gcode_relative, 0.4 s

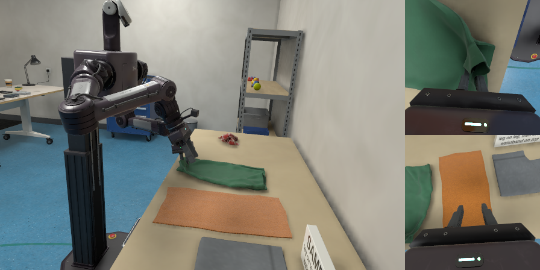R 480 -255 1035, 52 0 -85, -1 -100 0, 42. L 371 166 818, 20 0 -98, -98 -1 -20, 14. Base. Camera 634 -1202 1417, -13 95 -29, 99 15 6

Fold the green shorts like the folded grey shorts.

T2 G91 G1 X4.9 Y0.2 Z-0.1 A0.1 B0.0 C0.2 S6.8
